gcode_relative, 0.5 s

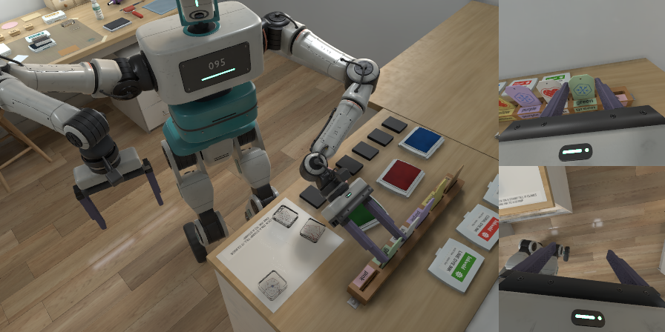R 374 -345 167, 0 0 -100, 0 -100 0, 128. L 712 164 80, 88 27 -39, 29 -96 0, 65. Base. Camera 974 -273 834, -64 26 -73, 45 89 -8

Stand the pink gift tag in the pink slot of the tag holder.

T2 G91 G1 X-10.0 Y-2.9 Z4.0
